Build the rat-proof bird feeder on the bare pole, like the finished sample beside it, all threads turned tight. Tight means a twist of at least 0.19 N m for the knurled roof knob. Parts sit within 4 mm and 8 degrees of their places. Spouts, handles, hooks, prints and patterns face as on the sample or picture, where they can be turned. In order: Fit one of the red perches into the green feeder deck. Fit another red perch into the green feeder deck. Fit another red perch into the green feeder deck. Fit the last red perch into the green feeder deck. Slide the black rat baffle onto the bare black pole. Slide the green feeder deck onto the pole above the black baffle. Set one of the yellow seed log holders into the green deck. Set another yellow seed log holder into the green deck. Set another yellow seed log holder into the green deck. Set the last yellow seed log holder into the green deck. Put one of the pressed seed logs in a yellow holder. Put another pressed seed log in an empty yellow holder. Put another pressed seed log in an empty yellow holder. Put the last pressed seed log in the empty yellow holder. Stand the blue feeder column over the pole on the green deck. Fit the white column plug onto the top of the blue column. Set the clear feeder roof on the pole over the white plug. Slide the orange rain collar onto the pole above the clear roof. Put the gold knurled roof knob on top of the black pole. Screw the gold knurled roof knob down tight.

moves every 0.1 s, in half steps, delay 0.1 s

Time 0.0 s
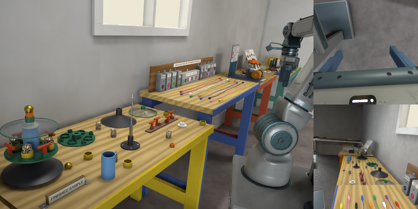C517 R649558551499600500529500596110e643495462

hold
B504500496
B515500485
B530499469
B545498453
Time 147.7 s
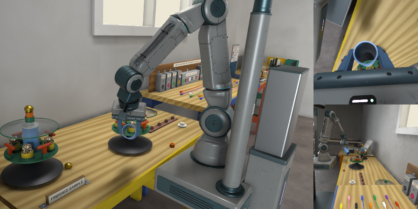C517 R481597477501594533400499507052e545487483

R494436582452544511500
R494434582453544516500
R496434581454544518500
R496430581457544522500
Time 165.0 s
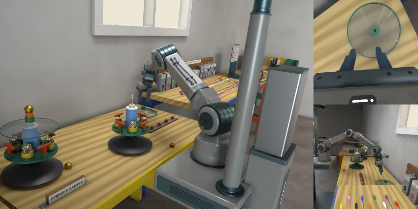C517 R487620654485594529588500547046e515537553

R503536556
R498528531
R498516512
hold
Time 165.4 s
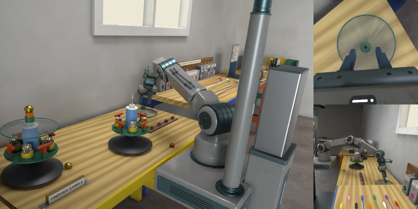C517 R488627665485594531590500544046e518553563

hold
hold
hold
R497512503
R495524509
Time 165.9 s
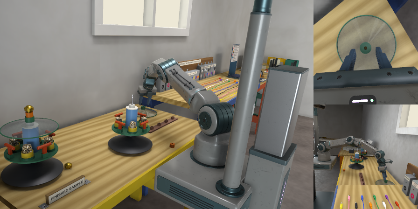C517 R487627665484594532590500544046e518554563

R494532511
R495528509
R498518506
R499512504
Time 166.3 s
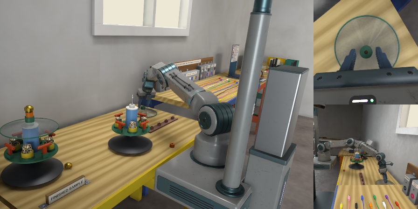C517 R486633666485594531590500544046e518560565

hold
hold
hold
R500500500501500498475
hold
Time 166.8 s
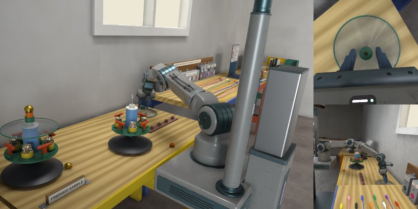C517 R486634667485594532590500544046e519561566

hold
hold
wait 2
R502484494
R504464489500500500500
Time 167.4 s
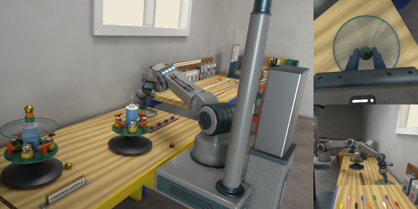C517 R486634667485594532590499544029e518561566

R508430475
R513406462e489404458
R512386445e488384441
R511382434e493384432
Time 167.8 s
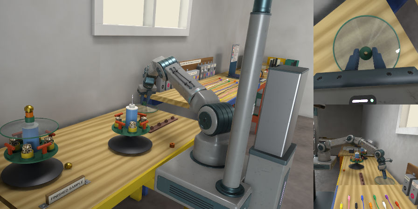C517 R488622663485594532590499544029e517549561

R508386425e497388425
R504394417
R497402406
R493408401
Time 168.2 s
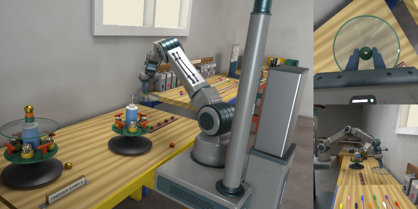C517 R490600648485593532590499544029e516526546

R491416394
R489424389
R485434381
R482440378
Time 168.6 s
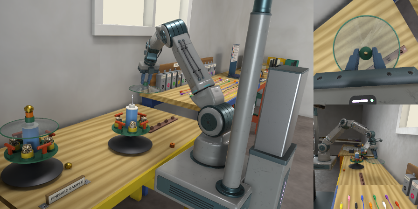C517 R488585631485593532590500544029e519508526

R480446375
R478450375
R481454374
R481458374
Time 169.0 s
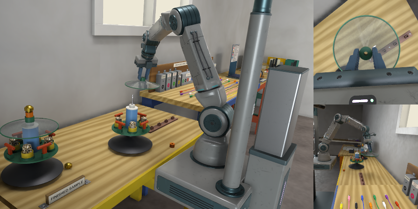C517 R485574606484593532590500544029e526496506

R480464369
R481472367
R482482365
R483492368
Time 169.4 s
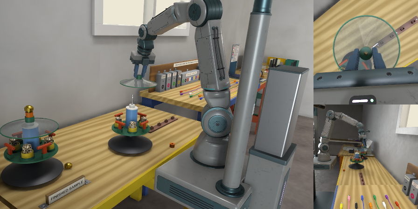C517 R481566577484594532590500544029e542488492

R484506370
R486518377
R488532401
R492544430
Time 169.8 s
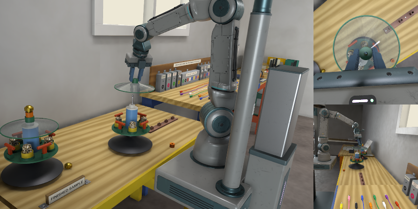C517 R479566555484594531590500544029e558486488

R496544463
R499532485
R501516498
hold
